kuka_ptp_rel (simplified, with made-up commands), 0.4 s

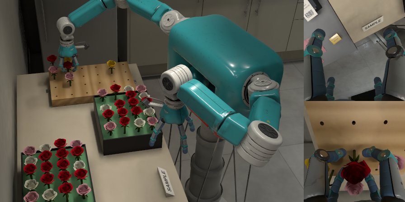R joints 45 93 -72 79 104 -62 -34, 378 -634 57, 1 0 -100, 88 47 1, 44, tips 0 -29 123, 28 0 123, 0 28 123, -29 0 123. L joints 86 68 -55 123 -69 101 -13, 349 227 305, 0 0 -100, 0 -100 0, 126, tips 0 73 123, 73 0 123, 0 -73 123, -73 0 123. Torso joints 512. Base. Camera 951 1118 1259, -40 -68 -61, -87 49 3

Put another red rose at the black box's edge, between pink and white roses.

R: PTP_REL {A1 -0.77, A2 -1.07, A3 -0.18, A4 -0.73, A5 -0.33, A6 1.03, A7 -0.02}
R: GRIP(30.6)
R: SET_thumb({thumb_x 0.0, thumb_y 4.6, thumb_z 0.0})
R: SET_index({index_x -3.6, index_y 0.0, index_z 0.0})
R: SET_middle({middle_x 0.0, middle_y -5.3, middle_z 0.0})
R: SET_ring({ring_x 5.3, ring_y 0.0, ring_z 0.0})
